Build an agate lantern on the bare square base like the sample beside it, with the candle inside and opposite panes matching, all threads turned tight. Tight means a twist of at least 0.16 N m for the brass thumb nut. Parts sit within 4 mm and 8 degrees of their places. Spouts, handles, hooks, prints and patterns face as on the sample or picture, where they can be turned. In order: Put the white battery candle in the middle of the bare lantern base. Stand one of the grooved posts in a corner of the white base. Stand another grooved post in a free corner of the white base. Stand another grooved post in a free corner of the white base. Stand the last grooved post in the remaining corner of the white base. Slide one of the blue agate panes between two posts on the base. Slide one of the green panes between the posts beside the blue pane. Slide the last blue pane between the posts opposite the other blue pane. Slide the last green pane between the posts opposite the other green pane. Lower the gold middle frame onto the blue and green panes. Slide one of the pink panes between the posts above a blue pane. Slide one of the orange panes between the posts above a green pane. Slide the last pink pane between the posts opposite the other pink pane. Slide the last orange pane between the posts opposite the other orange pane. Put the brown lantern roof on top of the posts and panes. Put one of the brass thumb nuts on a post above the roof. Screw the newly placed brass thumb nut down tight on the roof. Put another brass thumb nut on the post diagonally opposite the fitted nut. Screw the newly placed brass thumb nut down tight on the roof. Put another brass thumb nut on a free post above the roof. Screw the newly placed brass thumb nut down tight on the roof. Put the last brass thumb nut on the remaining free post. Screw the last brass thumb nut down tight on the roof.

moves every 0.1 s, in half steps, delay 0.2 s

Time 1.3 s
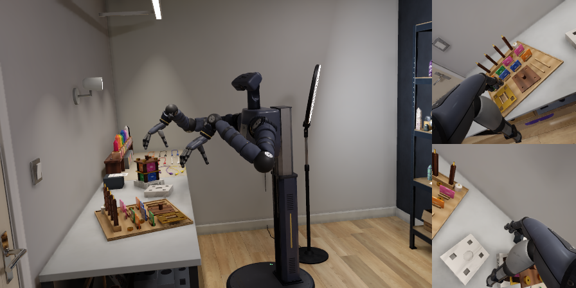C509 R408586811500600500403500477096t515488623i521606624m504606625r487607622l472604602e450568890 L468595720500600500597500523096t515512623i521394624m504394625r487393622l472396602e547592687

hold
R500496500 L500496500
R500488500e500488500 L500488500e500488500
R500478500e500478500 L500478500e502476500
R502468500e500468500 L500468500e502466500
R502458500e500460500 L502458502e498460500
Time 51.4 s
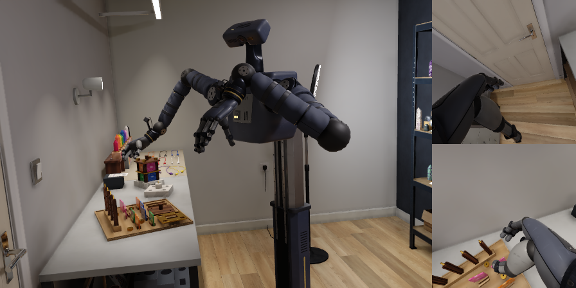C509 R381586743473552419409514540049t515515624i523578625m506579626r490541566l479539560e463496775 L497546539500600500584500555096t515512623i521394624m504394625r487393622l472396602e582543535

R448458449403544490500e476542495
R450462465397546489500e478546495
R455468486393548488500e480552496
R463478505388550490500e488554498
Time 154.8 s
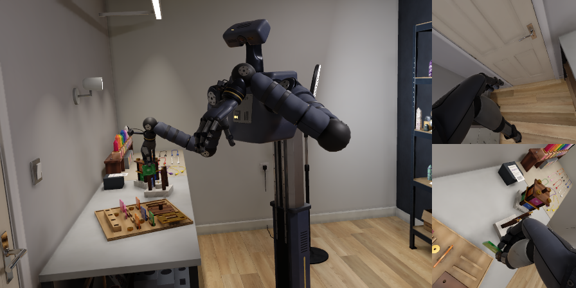C509 R404601767511597479462524589001t515533625i520550622m504547619r487568622l472570609e482582752 L497546539500600500584500555096t515512623i521394624m504394625r487393622l472396602e582543535

R509480560500536500500
R510480566500536500500
R511478574500534500500
R511482576500526500500
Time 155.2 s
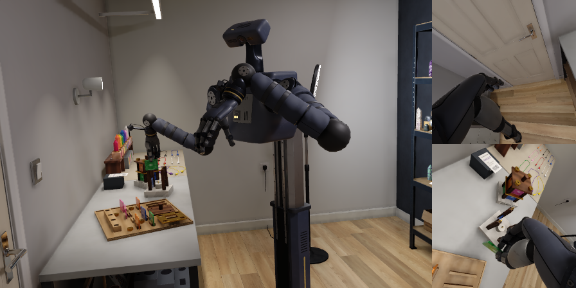C509 R406597780505597476489524596001t515533625i520550622m504547619r487568622l472570609e478580753 L497546539500600500584500555096t515512623i521394624m504394625r487393622l472396602e582543535

R509490570502518500500
R508502551502510500500
R504512529
R502510512
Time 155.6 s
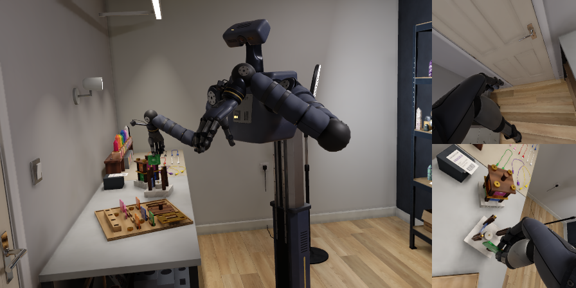C509 R408595795501597476503524597001t515533625i520550622m504547619r487568622l472570609e475576757 L497545540500600500584500555096t515512623i521394624m504394625r487393622l472396602e582543535

hold
hold
hold
R498502500502496502500
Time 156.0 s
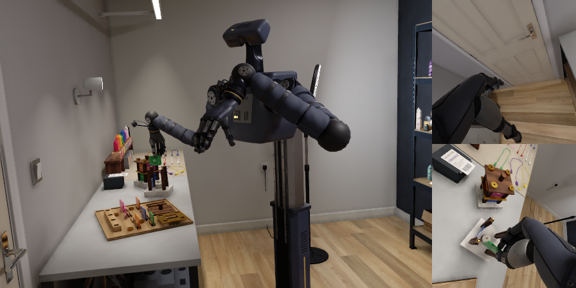C509 R408596796501597476503524597001t515533625i520550622m504547619r487568622l472570609e476576757 L497546539500600500584500555096t515512623i521394624m504394625r487393622l472396602e582543535

R496504501504492502500
R496512501503492504500
R496518501503494504500
R498520502502496502500
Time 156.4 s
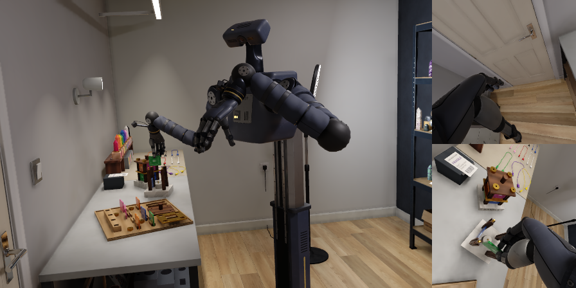C509 R407598797500598478499522598001t515533625i520550622m504547619r487568622l472570609e477577757 L497546540500600500584500555096t515512623i521394624m504394625r487393622l472396602e582543535

R500520500e510504501
R500518500
R500514500
R500512500
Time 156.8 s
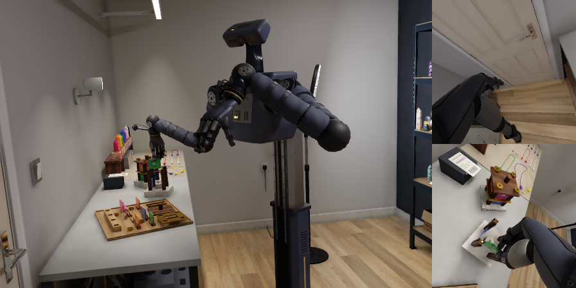C509 R407602797500598479497521598001t515533625i520550622m504547619r487568622l472570609e479578757 L497546539500600500584500555096t515512623i521394624m504394625r487393622l472396602e582543535

R500514500
R500516500
R500520500
R502532500
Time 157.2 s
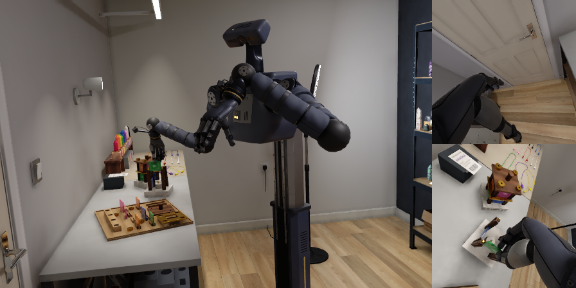C509 R407605797500598479497521598001t515532625i520550622m504547619r487568622l472570609e480579756 L497546539500600500584500555096t515512623i521394624m504394625r487393622l472396602e581543535

R502546500
R502558500
R500564500
R500566500
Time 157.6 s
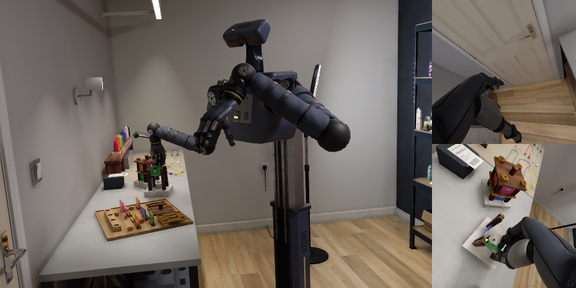C509 R407615797500598479497521598001t515532625i520550622m504547619r487568622l472570609e481581753 L497546540500600500584500555096t515512623i521394624m504394625r487393622l472396602e581543535

R502560500
R502548500
R502536500t501508498i500496498m500502501
R500524500t501511497m500502502
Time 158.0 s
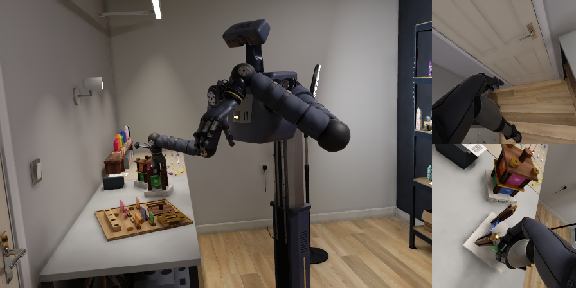C509 R407628797500598479497521598001t515532625i520550622m504547619r487568622l472570609e482584750 L497546539500600500584500555096t515512623i521394624m504394625r487393622l472396602e582543535

R500516500m500502502
R500506500t500511497
Ri500496499
Rm501499499
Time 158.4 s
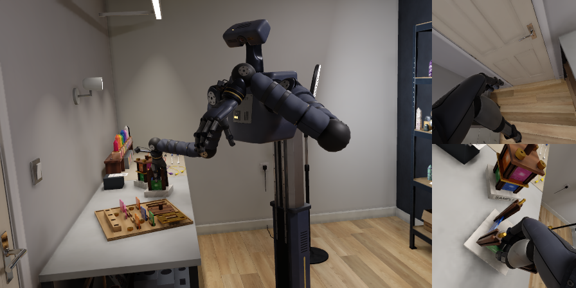C509 R407632797499598479497521598001t515534625i521550622m504549621r487568622l472570609e482584750 L497546539500600500584500555096t515512623i521394624m504394625r487393622l472396602e582543535

hold
Rt501496500i500504501m500505502
Rt502497499i499502500m499504502
Rt504498499i499502500m499505502
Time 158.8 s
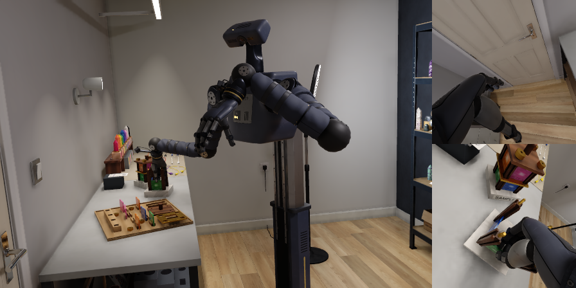C509 R407632797499598479497521598002t515533625i521550623m505550621r487568622l472570609e482584750 L497546539500600500584500555096t515512623i521394624m504394625r487393622l472396602e582543535

Rt502496499i500502500m499504501
Rt499494500i500504501m500504501
Rt497496500i500504501m500504501
Ri500505502m500504502
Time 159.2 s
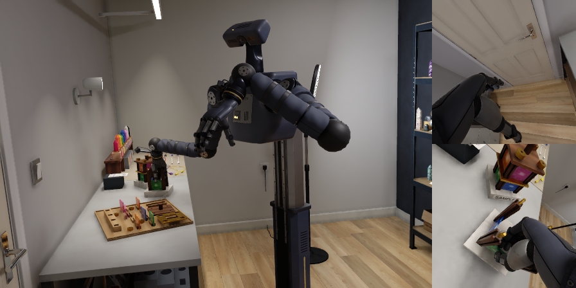C509 R407632797500598479497521598011t518529624i520554623m504556623r487568622l472570609e482584750 L497546540500600500584500555096t515512623i521394624m504394625r487393622l472396602e581543535

R500500500i501505501m500504501
Ri501505501m500504501
Ri500504501
hold
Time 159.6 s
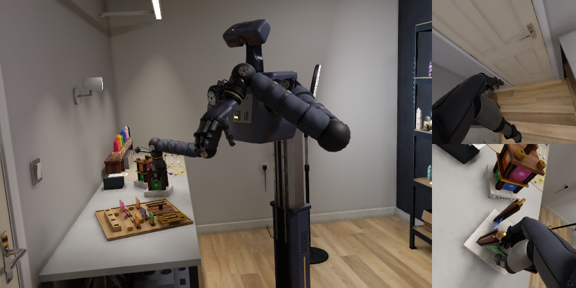C509 R407632797500598479497521598018t515527624i521560625m504561625r487568622l472570609e482584750 L497546539500600500584500555096t515512623i521394624m504394625r487393622l472396602e581543535

hold
R500482500t500501500
R500462500
R500444500e502490516
R500434500e499486520
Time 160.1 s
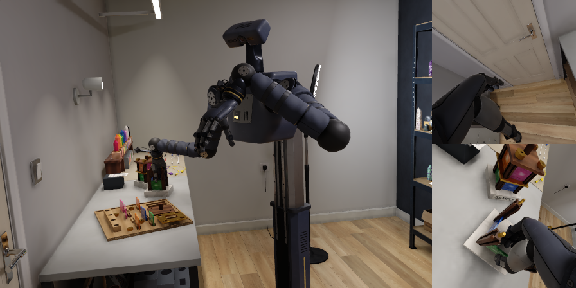C509 R407629797499598479497521598020t515527624i521562626m504562625r487568622l472570609e482584750 L497546539500600500584500555096t515512623i521394624m504394625r487393622l472396602e581543535

R500426500
R500426500
R500426498
R500430488500496500500
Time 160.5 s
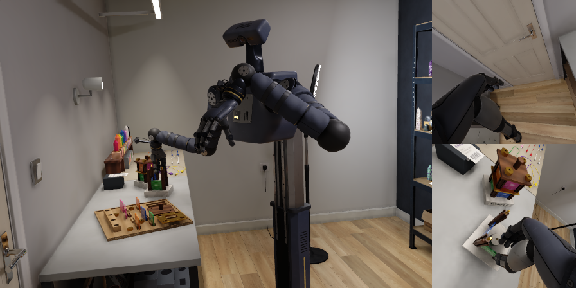C509 R407615797499598479497521598020t515528624i521562626m504562625r487568622l472570609e482581754 L497545540500600500584500555096t515512623i521394624m504394625r487393622l472396602e581543535

R498450455500488500500
R498478421500476498500
R498502405500462498500e526518485
R496516407500452498500e534518490
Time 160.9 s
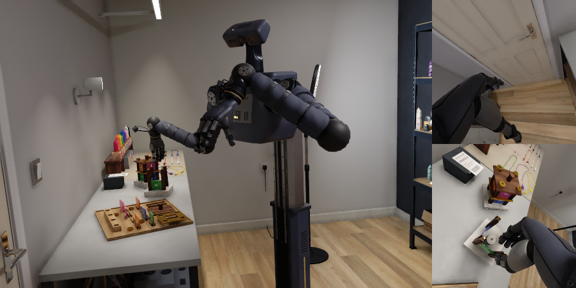C509 R407602790501598479490521597020t515528624i521562626m504562625r487568622l472570609e481581754 L497545540500600500584500555096t515512623i521394624m504394625r487393622l472396602e581543535

R495522413498446500500
R496524419498444500500
R496522421500444498500
R498522421500446498500
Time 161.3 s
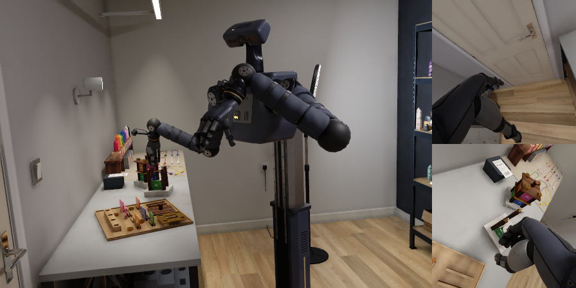C509 R406605770509598482456520587020t515528624i521562626m504562625r487568622l472570609e488585752 L497546539500600500584500555096t515512623i521394624m504394625r487393622l472396602e581543535

R496522421500446500500
R498522419500444500500
R498520419500444500500
R498520421500446500500
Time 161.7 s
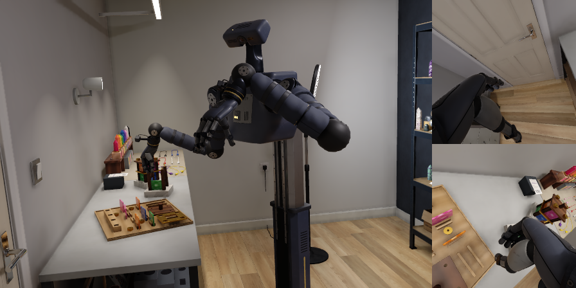C509 R406610753517598488424520562020t515528624i521562626m504562625r487568622l472570609e493586751 L497546539500600500584500555096t515512623i521394624m504394625r487393622l472396602e581543535

R496522421500446500500e503492508
R496522419500446500500e497492510
R498522419500446500500
R498522419500444500500
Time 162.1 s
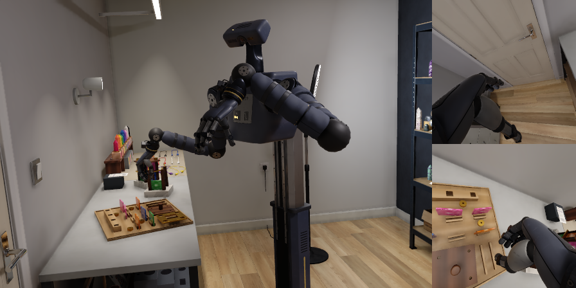C509 R406615735520598497405521525020t515528624i521562626m504562625r487568622l472570609e493584753 L497545539500600500584500555096t515512623i521394624m504394625r487393622l472396602e582543535

R498520421500444500500
R498520419500446500500
R499524413500448502500
R497526411500452502500
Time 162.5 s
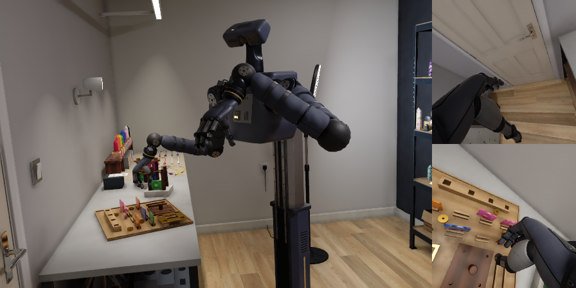C509 R406620718520598507404521484020t515528624i521562626m504562625r487568622l472570609e489583753 L497546539500600500584500555096t515512623i521394624m504394625r487393622l472396602e582543535

R498530419500464500500
R498532433498478500500
R500530456498490500500
R501526478500496500500
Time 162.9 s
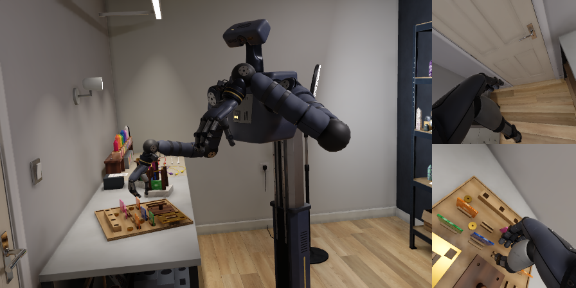C509 R405626700517598513414521454020t515528624i521562626m504562625r487568622l472570609e483585749 L497546539500600500584500555096t515512623i521394624m504394625r487393622l472396602e582543535

R501514492
hold
R500500500
hold
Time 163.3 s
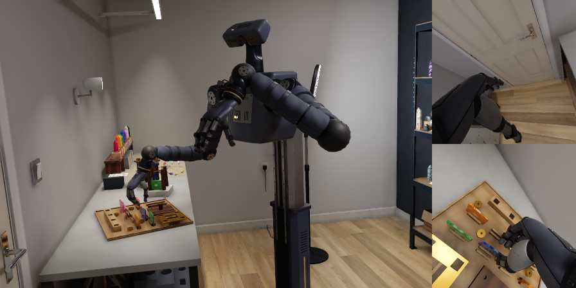C509 R405631695516598514415521451020t515528624i521562626m504562625r487568622l472570609e482586746 L497546539500600500584500555096t515512623i521394624m504394625r487393622l472396602e582543535

R500502500
R500512500
R502524500498498500500
R502530500
R502532502
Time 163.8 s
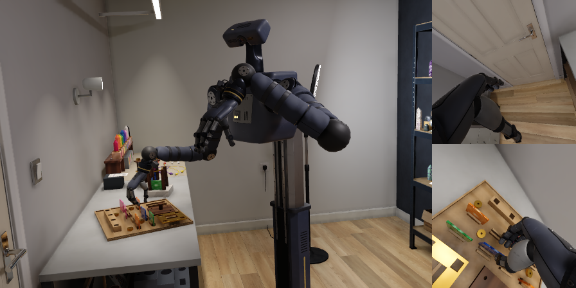C509 R405632695516598513415521451020t515528624i521562626m504562625r487568622l472570609e483586746 L497546539500600500584500555096t515512623i521394624m504394625r487393622l472396602e582543535

R500528500
R500522500
R500510500
hold
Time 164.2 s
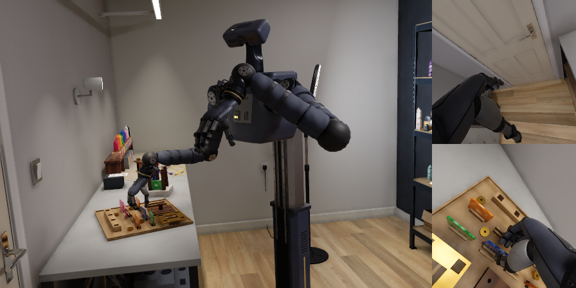C509 R405639695516598513416521451020t515528624i521562626m504562625r487568622l472570609e484587745 L497546539500600500584500555096t515512623i521394624m504394625r487393622l472396602e582543535

hold
Rt499503501i501495499m500495498
hold
Rt499504500i501495498m500495498
Rt500506500i500495499m500496499
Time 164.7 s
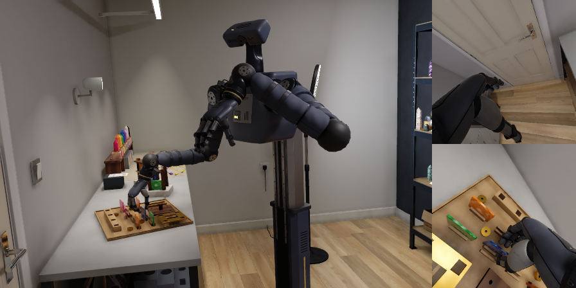C509 R405640695516598513416521451016t515529625i521560625m504560624r487568622l472570609e484587745 L497546539500600500584500555096t515512623i521394624m504394625r487393622l472396602e582543535

Rt501506500i499496499m500496499
Rt501505500i499497499m500496499
Ri499495498m500496498
Rt500502499m500496498
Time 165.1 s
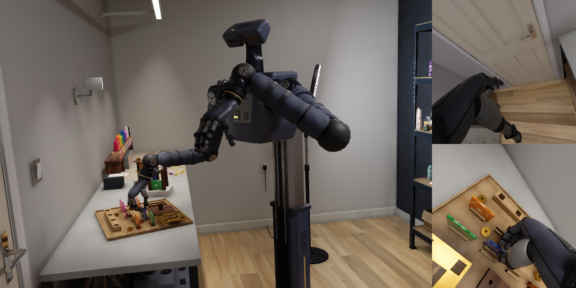C509 R405640695516598513416521451005t515535625i521554624m504555622r487568622l472570609e484587745 L497546539500600500584500555096t515512623i521394624m504394625r487393622l472396602e582543535

Rm501496498
Rt500501500i500496499
Rt500503499m501497499
Rt500505498i500496498m500497499
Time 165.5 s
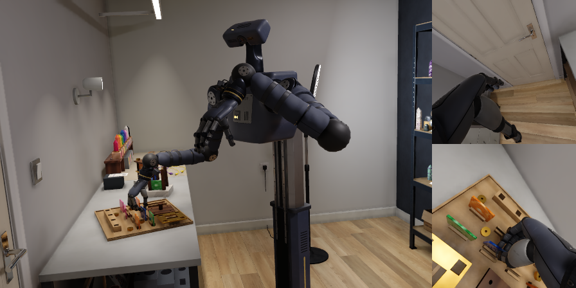C509 R405640695516598513416521451002t515534625i520552623m504551621r487568622l472570609e484587745 L497546539500600500584500555096t515512623i521394624m504394625r487393622l472396602e582543535

Rt500506498i500495497m500497499
R500492500t500509498i500495498m500497499
R500484500
R500474500
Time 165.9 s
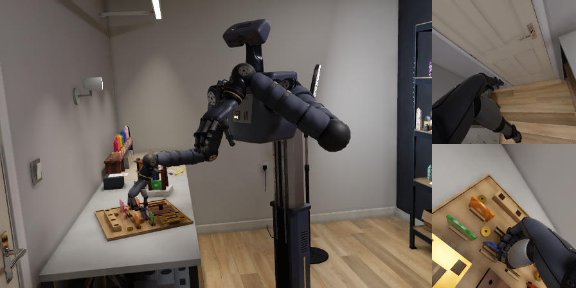C509 R405640695516598513416521451001t515534625i521550622m505550621r487568622l472570609e484587745 L497546539500600500584500555096t515512623i521394624m504394625r487393622l472396602e582543535

R499464504
R502450516t501503499i499496498
R504440535500502500500t501505498i499495497m500496497
R506442561500506500500t501506498i499495498m500495497
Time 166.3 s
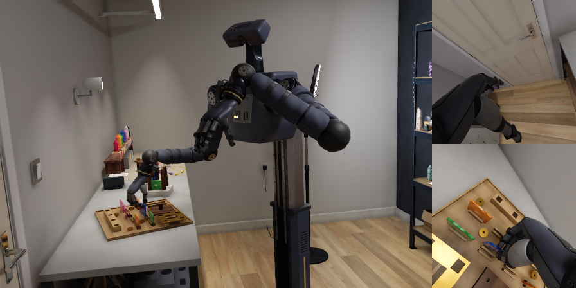C509 R405633696516598513415520451001t515534625i521550623m505550621r487568622l472570609e483585748 L497546539500600500584500555096t515512623i521394624m504394625r487393622l472396602e582543535

R510448582500510498500t501509498i499495498
R510456594500512498500t501511497i500496498m500496497e531476542
R510462598500514498500i500495497
R510466600500516498500
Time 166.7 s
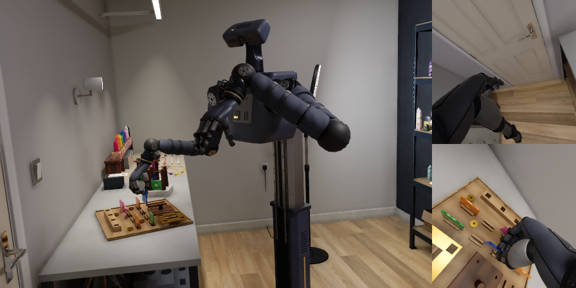C509 R407620710517598512413520455001t515533625i520549622m505549620r487568622l472570609e488580758 L497546539500600500584500555096t515512623i521394624m504394625r487393622l472396602e582543535

R510464600502518498500
R510466598502518498500
R510466598500516500500
R510466598500516498500
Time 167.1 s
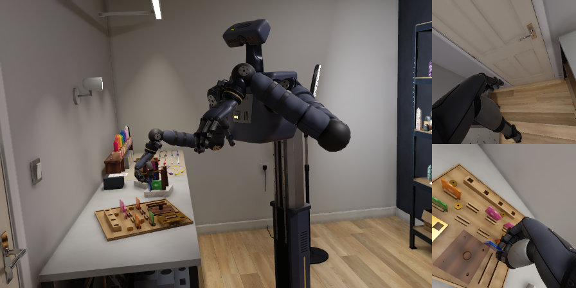C509 R409613732519598510408521467000t515534625i520550622m505549620r487568622l472570609e495575765 L497546539500600500584500555096t515512623i521394624m504394625r487393622l472396602e582543535

R510466598500518498500
R510464600500518498500
R510466600500516498500
R510466598502516498500
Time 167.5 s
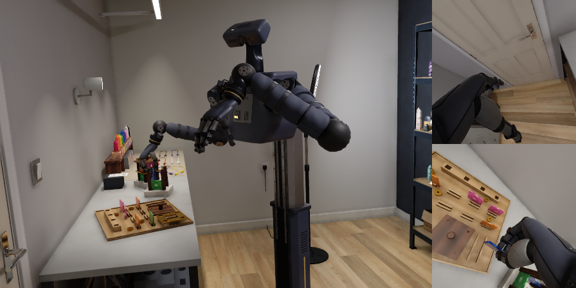C509 R411605754521598507405522479000t515534625i520550622m505549620r487568622l472570609e500571769 L497546540500600500584500555096t515512623i521394624m504394625r487393622l472396602e582543535

R510464598502518498500
R510464598500518498500
R510466598500516498500
R510470598502514500500
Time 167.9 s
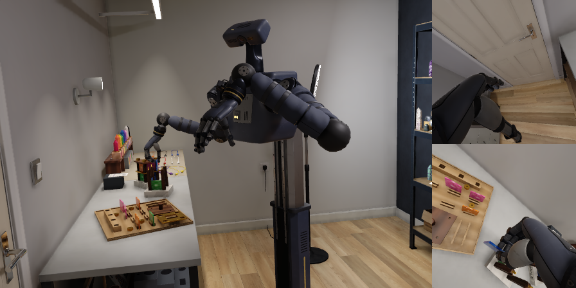C509 R413597776523597504403523492000t515534625i520550622m505549620r487568622l472570609e501567772 L497546539500600500584500555096t515512623i521394624m504394625r487393622l472396602e582543535

R510478596502512500500
R509494586500508498500
R508512567500504498500
R503524541
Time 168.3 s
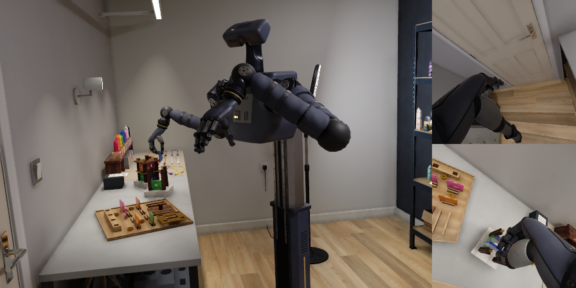C509 R415592797523597501403523501000t515534625i520550622m505549620r487568622l472570609e499562776 L497546540500600500584500555096t515512623i521394624m504394625r487393622l472396602e582543535

R502526516
R501516504
hold
hold
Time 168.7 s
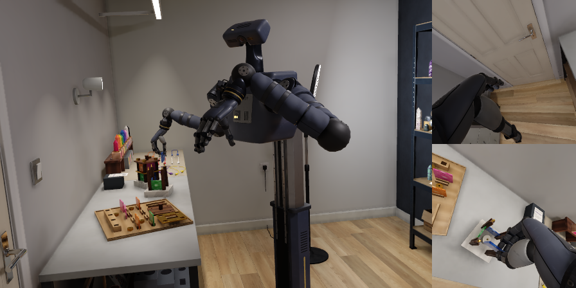C509 R416596805524597501403524502000t515534625i520550622m505549620r487568622l472570609e498562775 L497545540500600500584500555096t515512623i521394624m504394625r487393622l472396602e582543535

hold
R496504498500498498500
R493510495499494496500
R493518495497494496500
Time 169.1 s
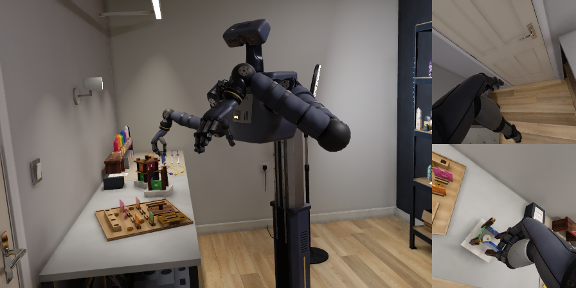C509 R416597805524597501403524502000t515534625i520550622m505549620r487568622l472570609e498562776 L497546539500600500584500555096t515512623i521394624m504394625r487393622l472396602e582543535

R496528498
R498526498
R502518500
R502512500
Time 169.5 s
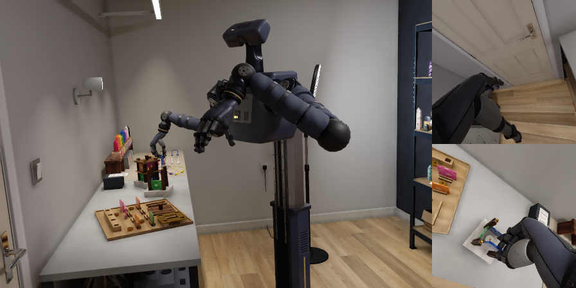C509 R415601804527596501404527499000t515534625i520550622m505549620r487568622l472570609e496562775 L497546539500600500584500555096t515512623i521394624m504394625r487393622l472396602e582543535

R500512500
R500514500
R500514500
R500518500
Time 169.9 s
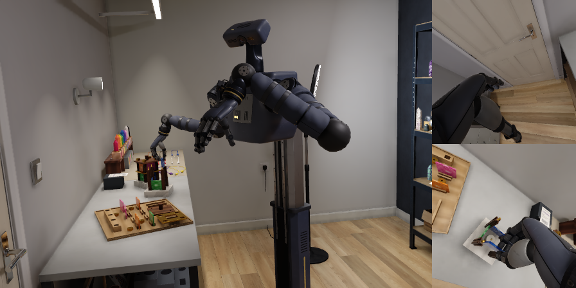C509 R415604804527596501404527499000t515534625i520550622m505549620r487568622l472570609e496563774 L497546539500600500584500555096t515512623i521394624m504394625r487393622l472396602e582543535

R500524500
R502536500
R502546500
R502558500
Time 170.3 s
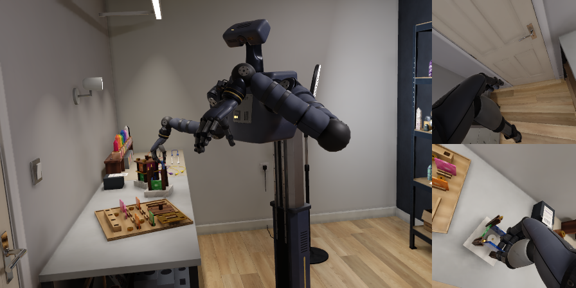C509 R415609804527596501404527499000t515534625i520550622m505549620r487568622l472570609e496565773 L497546540500600500584500555096t515512623i521394624m504394625r487393622l472396602e582543535

R502564500
R502562500
R502558500
R502546500
